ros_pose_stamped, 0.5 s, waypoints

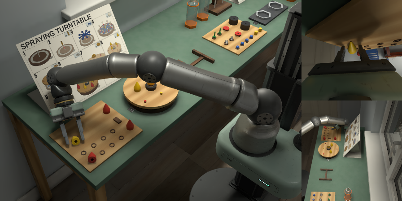R 478 -448 27, 32 67 -67, -90 43 0, 42. Camera 882 282 978, -53 -49 -69, -68 73 1
pose: {position: {x: 0.4781, y: -0.4479, z: 0.0266}, orientation: {x: -0.490, y: 0.772, z: 0.217, w: 0.342}}
gripper: {position: 0.0420}

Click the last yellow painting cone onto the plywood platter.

pose: {position: {x: 0.4760, y: -0.4483, z: 0.0263}, orientation: {x: -0.489, y: 0.763, z: 0.228, w: 0.357}}
